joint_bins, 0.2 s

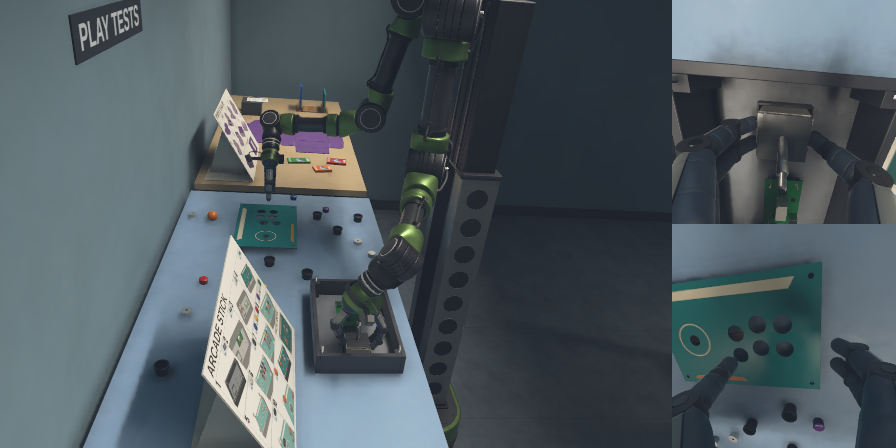R joints 12 6 79 49 -95 78, 485 -196 87, 0 17 -98, 0 -98 -17, 102, tips 0 -60 145, 12 59 147, -12 59 147. L joints 70 -9 89 40 -70 99, 258 513 42, 0 0 -100, 100 -1 0, 51, tips 0 34 145, 12 -35 147, -12 -35 146. Torso joints 844. Base. Camera 448 1430 820, -11 -88 -46, -99 8 8

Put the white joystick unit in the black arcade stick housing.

128 128 128 128 128 128 206 128 128 128 128 128 128 128 128 128 128 128 128 128 128 128 117 128 133 128 128 123 128 128 123 128 128 128 128 128
